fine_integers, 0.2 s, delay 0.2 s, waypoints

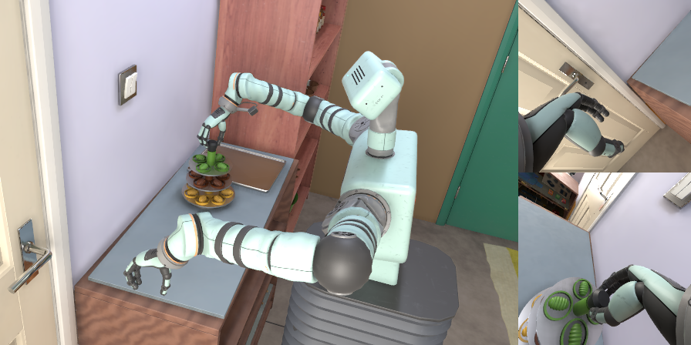R 540 -213 210, -1 0 -100, 65 76 -1, 28, tips 13 19 104, 18 60 105, 3 60 105. L 440 420 197, 0 0 -100, -100 3 0, 45, tips 13 -10 105, 18 -68 106, 3 -68 106. Base. Camera 95 1142 948, 18 -85 -50, -95 -27 12
54044,-21297,21024,-10941,-29350,108,2825,1262,1924,10428,1775,6047,10521,323,5971,10518,43988,41982,19719,21892,-22527,23,4536,1266,-1039,10479,1819,-6845,10574,344,-6825,10556,0,0,0

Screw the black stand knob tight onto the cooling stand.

54137,-21253,20887,-17367,-26046,84,1423,1348,2720,10251,1734,5650,10457,331,5791,10473,44063,42064,19636,21888,-22519,21,4596,1278,-1047,10481,1816,-6863,10575,348,-6830,10552,5,24,-2
